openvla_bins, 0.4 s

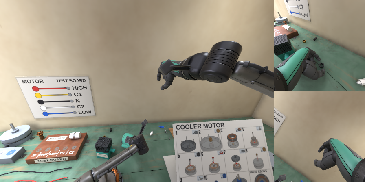R 100 -35 408, -15 55 82, -21 -83 52, 17, tips 15 24 125, 15 70 126, 6 43 73, -10 40 66, -21 39 60. L -28 316 628, 23 57 79, 91 16 -38, 22, tips 15 -21 124, 15 -73 125, 6 -43 74, -10 -40 66, -21 -39 60. Base. Camera 1366, 1 -93 -37

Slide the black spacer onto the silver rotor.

128 128 128 128 128 128 46 128 128 128 128 128 128 128 128 128 128 128 128 128 128 128 129 131 132 128 128 128 56 128 127 128 128 129 128 128 128 128 128 128 128 128 128 128 128 128 128
